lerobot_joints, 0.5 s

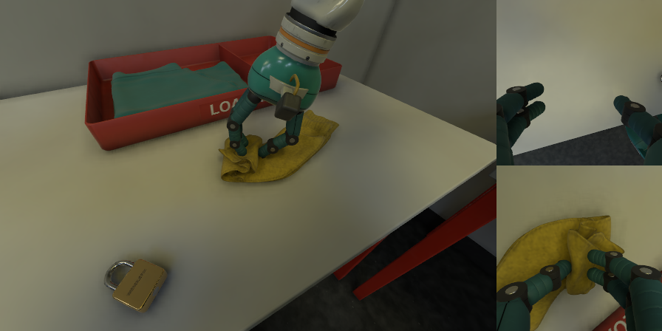R joints 81 79 -103 130 59 -42 34, 359 -224 834, 22 23 -95, 65 69 32, 17, tips 0 -17 145, 12 17 147, -12 16 147. L joints 60 64 -38 118 82 -97 120, 424 219 988, 15 -10 -98, -52 -85 1, 78, tips 0 48 146, 12 -47 147, -12 -47 147. Torso joints 486. Base. Head -40 45. Camera 170 -52 1045, 54 -46 -71, -64 -77 0
{"right_j1.pos": 80.9, "right_j2.pos": 78.8, "right_j3.pos": -102.9, "right_j4.pos": 129.7, "right_j5.pos": 59.4, "right_j6.pos": -42.3, "right_j7.pos": 33.6, "right_grip.pos": 14, "right_thumb_x.pos": 0.0, "right_thumb_y.pos": -17.4, "right_thumb_z.pos": 145.4, "right_index_x.pos": 11.5, "right_index_y.pos": 17.3, "right_index_z.pos": 146.7, "right_middle_x.pos": -11.5, "right_middle_y.pos": 16.2, "right_middle_z.pos": 146.9, "left_j1.pos": 60.1, "left_j2.pos": 64.1, "left_j3.pos": -37.7, "left_j4.pos": 118.0, "left_j5.pos": 81.8, "left_j6.pos": -97.1, "left_j7.pos": 119.5, "left_grip.pos": 62, "left_thumb_x.pos": 0.0, "left_thumb_y.pos": 48.2, "left_thumb_z.pos": 145.6, "left_index_x.pos": 11.5, "left_index_y.pos": -47.3, "left_index_z.pos": 146.9, "left_middle_x.pos": -11.5, "left_middle_y.pos": -46.8, "left_middle_z.pos": 146.6, "t1.pos": 486.1, "forward.pos": 0.0, "left.pos": 0.0, "turn_left.pos": 0.0, "pan.pos": -40.1, "tilt.pos": 45.0}

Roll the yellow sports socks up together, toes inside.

{"right_j1.pos": 88.7, "right_j2.pos": 69.1, "right_j3.pos": -105.4, "right_j4.pos": 122.8, "right_j5.pos": 77.0, "right_j6.pos": -56.3, "right_j7.pos": 28.0, "right_grip.pos": 24, "right_thumb_x.pos": 0.0, "right_thumb_y.pos": -23.7, "right_thumb_z.pos": 145.4, "right_index_x.pos": 11.5, "right_index_y.pos": 26.1, "right_index_z.pos": 146.6, "right_middle_x.pos": -11.5, "right_middle_y.pos": 23.3, "right_middle_z.pos": 146.8, "left_j1.pos": 59.8, "left_j2.pos": 63.9, "left_j3.pos": -38.0, "left_j4.pos": 117.7, "left_j5.pos": 81.7, "left_j6.pos": -97.0, "left_j7.pos": 119.3, "left_grip.pos": 62, "left_thumb_x.pos": 0.0, "left_thumb_y.pos": 47.7, "left_thumb_z.pos": 145.6, "left_index_x.pos": 11.5, "left_index_y.pos": -47.0, "left_index_z.pos": 146.9, "left_middle_x.pos": -11.5, "left_middle_y.pos": -46.7, "left_middle_z.pos": 146.6, "t1.pos": 487.3, "forward.pos": -0.2, "left.pos": -0.1, "turn_left.pos": 0.0, "pan.pos": -40.0, "tilt.pos": 45.0}
